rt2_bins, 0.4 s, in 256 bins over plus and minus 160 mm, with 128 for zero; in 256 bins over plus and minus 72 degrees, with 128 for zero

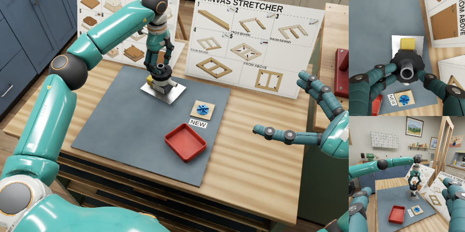R 412 -206 370, 37 93 -8, 93 -36 12, 126, tips 0 -75 146, 12 74 147, -12 74 147. L 654 183 134, 0 1 -100, 97 -26 -1, 37, tips 0 27 145, 12 -27 146, -12 -27 146. Base. Camera 16 -164 808, 54 26 -80, 38 -92 -5

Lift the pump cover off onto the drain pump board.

0 128 128 128 128 128 128 0 128 128 128 128 128 128 128 128 128 128 128 127 127 129 44 203 128 123 127 128 132 127 128 132 127 128 128 128
